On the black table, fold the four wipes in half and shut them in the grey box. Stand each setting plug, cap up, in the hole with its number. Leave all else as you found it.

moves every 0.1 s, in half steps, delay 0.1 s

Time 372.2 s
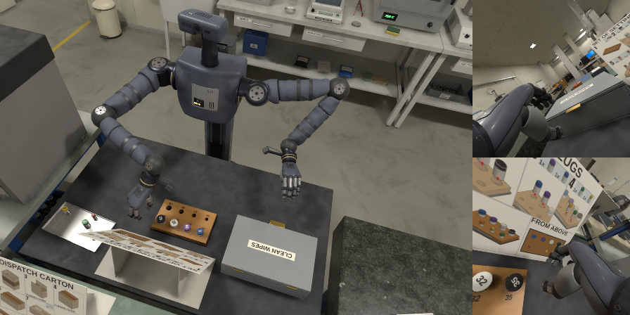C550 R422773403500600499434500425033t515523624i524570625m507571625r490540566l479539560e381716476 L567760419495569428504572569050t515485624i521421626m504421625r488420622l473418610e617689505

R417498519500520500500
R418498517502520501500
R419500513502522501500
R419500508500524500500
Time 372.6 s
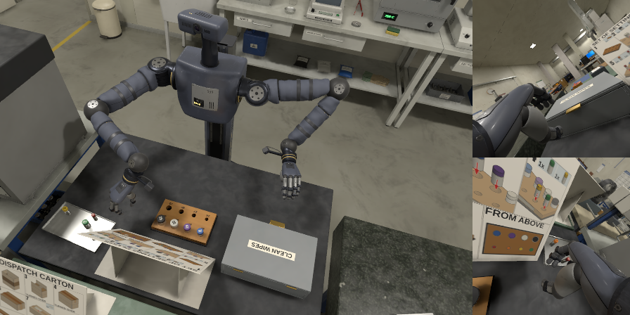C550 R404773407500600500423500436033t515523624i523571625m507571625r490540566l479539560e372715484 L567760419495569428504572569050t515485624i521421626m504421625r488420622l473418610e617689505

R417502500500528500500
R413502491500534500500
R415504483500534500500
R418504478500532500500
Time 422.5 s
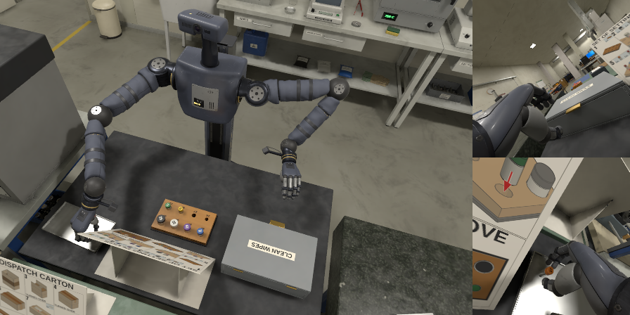C550 R374788384500600500447500415026t514526625i523568626m506567625r490540566l479539559e374722483 L567760419495569428504572569050t515485624i521421626m504421625r488420622l473418610e617690505

Ri500494499
Rt500506500i500494500m500495500
Rt500505500i500495500m500495500
Rt500500499i500500499m500495500
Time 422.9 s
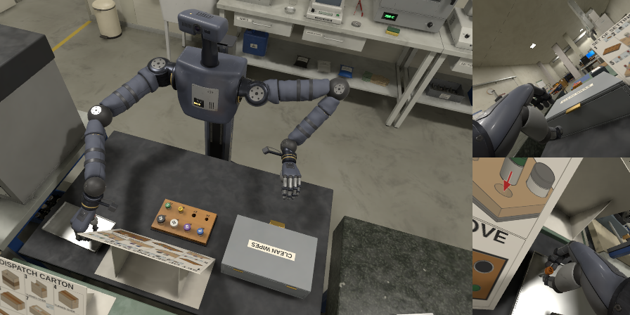C550 R374788384500600500447500415014t515533625i524561626m506562625r490540566l479539559e374722483 L567760419495569428504572569050t515485624i521421626m504421625r488420622l473418610e617690505

Ri500501499m500495500
Rt500509498i499495499m500498499
Rt501518495i499490498m500496497r500501498l501501498
Rt501520494i499489498m500495497r500500497
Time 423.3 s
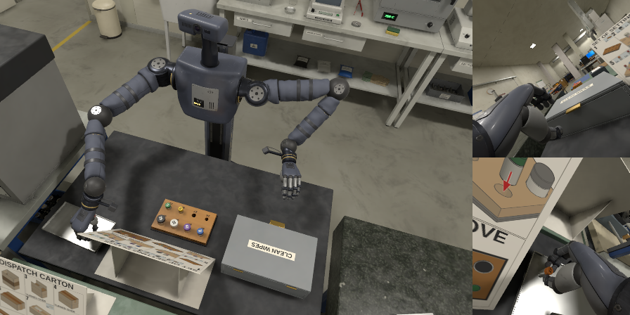C550 R374788384500600500447500415011t515533624i524561625m506557626r490540566l479539559e374722483 L567760419495569428504572569050t515485624i521421626m504421625r488420622l473418610e617690505

Rt502518494i498489496m500494497l501500497
Rr500500497l500500498
Rr500500497l500500498
Rr500500497l500500498
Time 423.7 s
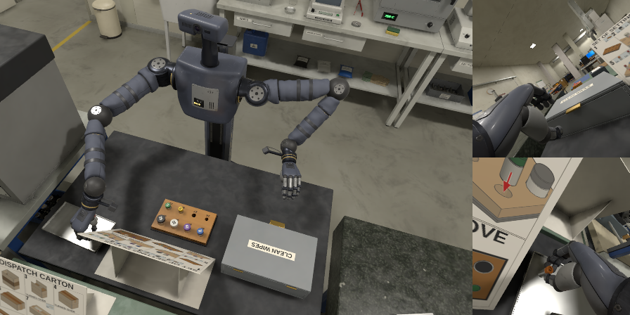C550 R374788384500600500447500415008t514536624i524560626m506558625r490540562l479539556e374722483 L567760419495569428504572569050t515485624i521421626m504421625r488420622l473418610e617690505

hold
R500498500t503516494i498488496r500500497l500501498
R500486500
R500470500l500501498
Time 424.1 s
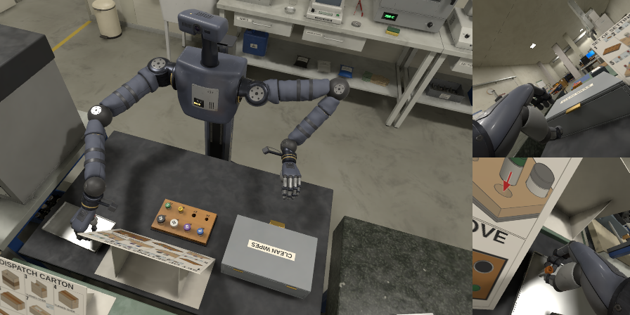C550 R374788384500600500447500415008t514536624i525560626m506558625r491540559l479540554e374722483 L567760419495569428504572569050t515485624i521421626m504421625r488420622l473418610e617690505

R502456501t504516495r499501498l500501498
R502448504
R505444512t504518493i496487495m499494497r500501499
R510448522t504521492i496486495m499493497r500502499l500501499
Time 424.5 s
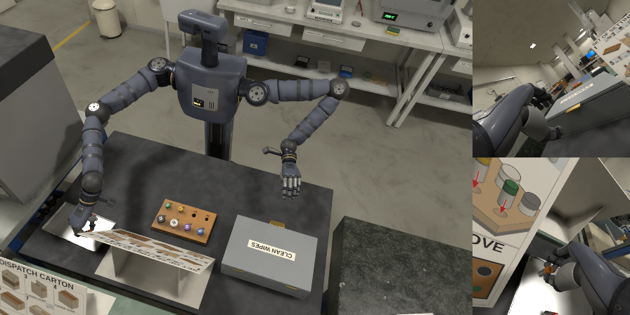C550 R374779384500600500447500415007t515536624i525560626m506557625r490541557l478541552e372718484 L567760419495569428504572569050t515485624i521421626m504421625r488420622l473418610e617690505

R519466539t504523491i496484494
R528484556
R540494570501498498500
R550494580501496498500
